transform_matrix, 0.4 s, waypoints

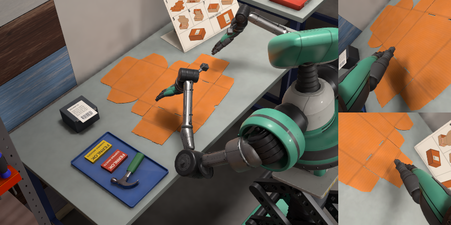R 565 -316 881, -35 -6 -94, 92 16 -35, 28, tips 56 104 74, 26 141 101, 5 153 102, -18 145 97, -40 123 85. L 542 75 876, -18 2 -98, -98 8 18, 28, tips 56 -104 74, 27 -140 101, 5 -153 102, -18 -145 98, -40 -123 85. Base. Camera -350 1028 2140, 50 -50 -70, -75 -66 -6
right matrix: -0.167 0.923 -0.348 0.565 0.986 0.157 -0.056 -0.316 0.003 -0.352 -0.936 0.881; gripper: 0.028; thumb: 0.056 0.104 0.074; index: 0.026 0.141 0.101; middle: 0.005 0.153 0.102; ring: -0.018 0.145 0.097; little: -0.040 0.123 0.085
left matrix: -0.081 -0.981 -0.175 0.542 -0.997 0.078 0.020 0.075 -0.006 0.176 -0.984 0.876; gripper: 0.028; thumb: 0.056 -0.104 0.074; index: 0.027 -0.140 0.101; middle: 0.005 -0.153 0.102; ring: -0.018 -0.145 0.098; little: -0.040 -0.123 0.085
base: 0.000 0.000 0.000

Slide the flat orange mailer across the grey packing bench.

right matrix: -0.167 0.926 -0.339 0.639 0.986 0.157 -0.059 -0.300 -0.001 -0.344 -0.939 0.861; thumb: 0.055 0.104 0.074; index: 0.027 0.143 0.097; ring: -0.018 0.145 0.098
left matrix: -0.131 -0.947 -0.294 0.576 -0.991 0.123 0.044 0.163 -0.005 0.297 -0.955 0.858; thumb: 0.056 -0.105 0.075; index: 0.027 -0.143 0.097; middle: 0.005 -0.153 0.103
